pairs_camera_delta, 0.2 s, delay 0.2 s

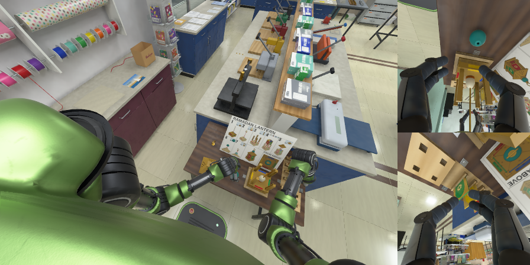R 565 254 785, 28 37 88, -34 -82 46, 17, tips 0 -18 145, 12 17 146, -12 16 147. L 236 253 843, 38 63 68, 32 -78 54, 55, tips 0 37 145, 12 -36 147, -12 -36 146. Base. Camera 984, 0 -55 -83

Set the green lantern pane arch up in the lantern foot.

R: position x=+33 y=-2 z=+20 rotation rx=+1.4 ry=+14.7 rz=+14.3 grip=-1 thumb thumb_x=+0 thumb_y=+0 thumb_z=+0 index index_x=+0 index_y=+0 index_z=+0 middle middle_x=+0 middle_y=+0 middle_z=+0 | L: position x=+0 y=+0 z=+0 grip=+1 thumb thumb_x=+0 thumb_y=+0 thumb_z=+0 index index_x=+0 index_y=+0 index_z=+0 middle middle_x=+0 middle_y=+0 middle_z=+0 | base forward=+0 left=+0 turn_left=+0.0
